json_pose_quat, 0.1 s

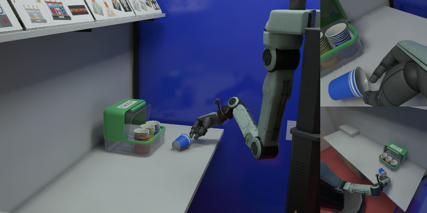R 564 -25 58, 2 75 -66, 96 -20 -19, 10, tips 20 36 149, 21 76 150, 8 53 90, -13 49 80. Base. Camera -827 1387 742, 74 -63 -26, -65 -76 1
{"arm": {"position": [0.564, -0.025, 0.058], "rotation": [0.322, -0.730, -0.546, -0.257], "gripper": 0.010, "thumb": [0.020, 0.036, 0.149], "index": [0.021, 0.076, 0.150], "middle": [0.008, 0.053, 0.090], "ring": [-0.013, 0.049, 0.080]}, "base": [0.000, 0.000, 0.000]}

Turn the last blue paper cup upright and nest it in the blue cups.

{"arm": {"position": [0.560, -0.008, 0.052], "rotation": [0.322, -0.730, -0.547, -0.256], "gripper": 0.001, "thumb": [0.020, 0.042, 0.149], "index": [0.022, 0.070, 0.150]}}
